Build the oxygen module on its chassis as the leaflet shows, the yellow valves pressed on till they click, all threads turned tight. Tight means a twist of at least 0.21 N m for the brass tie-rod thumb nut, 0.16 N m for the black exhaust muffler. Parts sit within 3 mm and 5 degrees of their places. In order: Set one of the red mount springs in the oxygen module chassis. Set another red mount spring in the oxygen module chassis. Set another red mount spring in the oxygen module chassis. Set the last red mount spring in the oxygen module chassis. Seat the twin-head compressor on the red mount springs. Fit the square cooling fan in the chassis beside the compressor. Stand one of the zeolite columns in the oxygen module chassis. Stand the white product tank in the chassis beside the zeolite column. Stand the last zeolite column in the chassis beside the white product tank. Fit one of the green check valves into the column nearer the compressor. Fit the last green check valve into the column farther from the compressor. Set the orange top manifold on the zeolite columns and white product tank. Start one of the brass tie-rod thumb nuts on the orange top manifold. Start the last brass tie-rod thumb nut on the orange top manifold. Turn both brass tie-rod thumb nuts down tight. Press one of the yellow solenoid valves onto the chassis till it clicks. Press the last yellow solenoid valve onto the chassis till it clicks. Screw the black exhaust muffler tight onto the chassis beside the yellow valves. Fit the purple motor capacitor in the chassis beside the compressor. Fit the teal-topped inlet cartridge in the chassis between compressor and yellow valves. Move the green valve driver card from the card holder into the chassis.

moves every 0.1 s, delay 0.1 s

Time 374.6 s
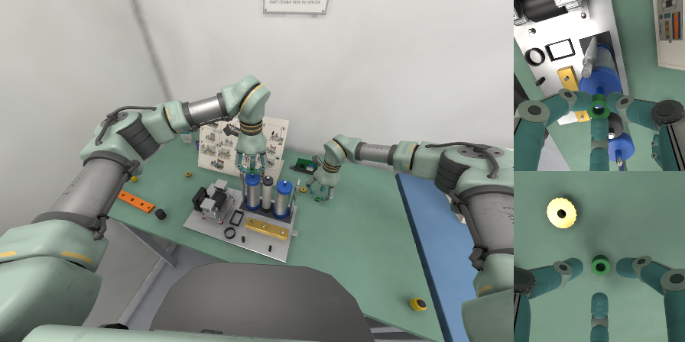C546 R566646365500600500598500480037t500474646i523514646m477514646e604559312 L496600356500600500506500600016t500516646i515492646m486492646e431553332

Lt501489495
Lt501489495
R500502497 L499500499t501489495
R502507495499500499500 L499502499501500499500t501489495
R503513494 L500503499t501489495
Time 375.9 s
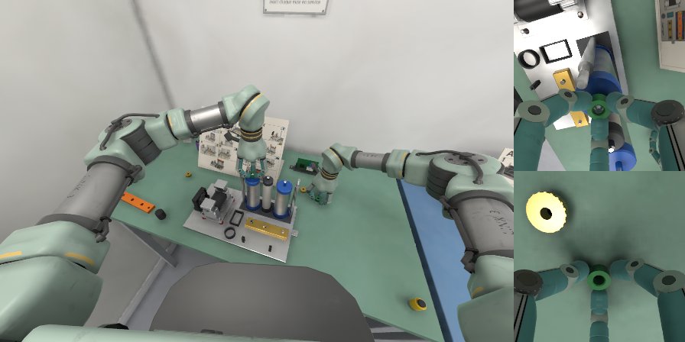C546 R567654364501600499598499480022t500481646i517510647m483510647e603564312 L496607356500600500506500600016t500516646i515492646m486492646e430558332

Rt500505500i496498500m504497500 Lt501489495
Rt500502499i497498498m504498498 L499500499t501489495
Rt500507496i491494494m510494494 Lt501489495
Rt500511494i485491491m515491491 Lt501489495
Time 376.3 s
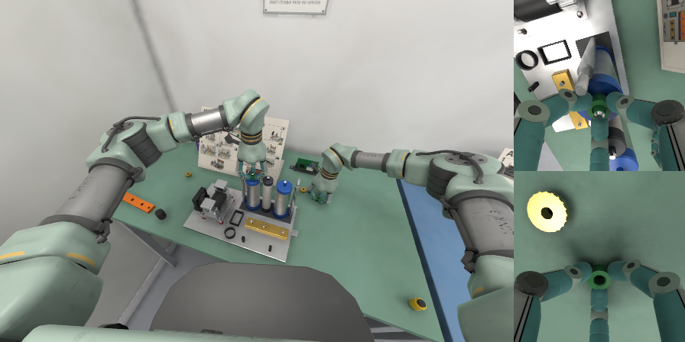C546 R567654364501600499598499480018t500483647i515509647m485509647e603564312 L496608356501600501506499600016t500516646i515492646m486492646e430558332

R499499499t500513494i484491491m515491491 Lt501489495
R499493499500499500500i485492492 Lt501495498i491505496m507503497
R499482499 Lt500501500i499500500m501500500
R497467499501497500500i486491492 Lt500502500i501499500m499499500
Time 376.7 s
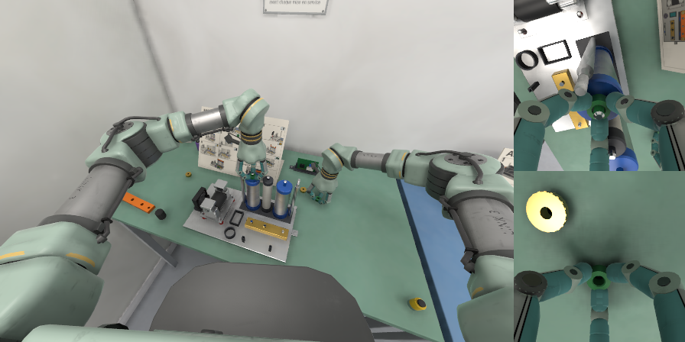C546 R567653364500600499598499481016t500483646i514508646m486508646e603563312 L496608356501600500506499600017t500516646i515492646m486492646e430558332

R493454499500495500500 Lt500502500i502499500m498499500
R486445499500493500500 L499493498t500503500i503498500m497498500
R478441500500492500500 L499481498t500504500i504498500m496498500
R469443500500491500500 L496465499500494500500t500508500i507496500m493496500
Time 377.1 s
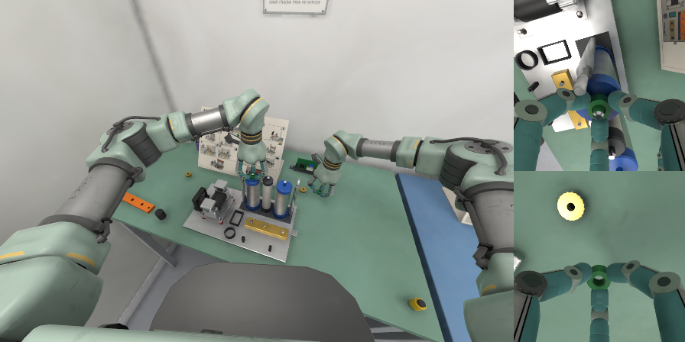C546 R563636364500600500599500488016t500483646i514508646m487508646e604551312 L496607356500600500506500600023t500520646i517490646m483491646e430556332

R461447501500491500500 L492451499500484500500t500515500i513492500m486492500e499474500
R455452501499492500500 L481451500500475500500t500521500i518489500m481489500
R450456501500492500500 L465461501500470500500
R447460498500492500500 L451481502500468500500i509495500m491495500
